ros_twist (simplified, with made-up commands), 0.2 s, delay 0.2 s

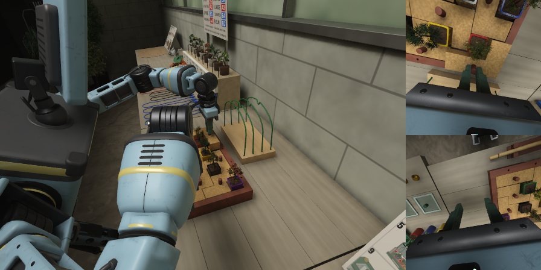R 413 -239 193, 0 0 -100, 2 100 0, 51. L 600 141 111, 0 1 -100, 1 100 1, 13. Base. Camera 378 -584 601, 21 80 -56, 95 -31 -8

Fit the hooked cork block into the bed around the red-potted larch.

right_twist: {linear: {x: 0.000, y: 0.000, z: 0.000}, angular: {x: 0.00, y: 0.00, z: 0.00}}
right_gripper: {position: 0.051}
left_twist: {linear: {x: -0.002, y: -0.004, z: -0.022}, angular: {x: 0.00, y: 0.00, z: 0.00}}
left_gripper: {position: 0.000}
cmd_vel: {linear: {x: 0.000, y: 0.000}, angular: {z: 0.00}}
